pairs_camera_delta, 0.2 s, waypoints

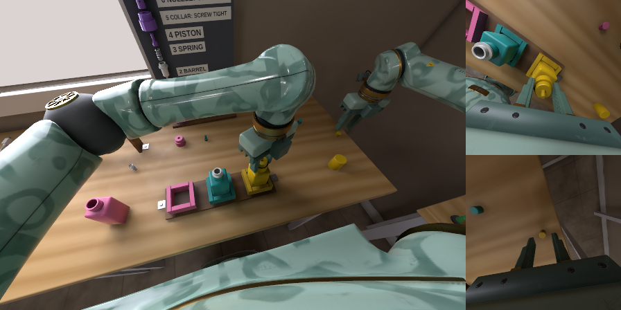R 399 -103 554, -1 57 82, 99 -8 6, 33. L 70 19 386, 1 57 82, 81 -48 33, 35. Base. Camera 446, 0 -57 -82

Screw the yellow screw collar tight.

R: position x=-1 y=+0 z=+0 | L: position x=-2 y=+3 z=+4 rotation rx=+0.5 ry=+16.3 rz=+23.4 grip=-10 | base forward=+0 left=+0 turn_left=+0.0
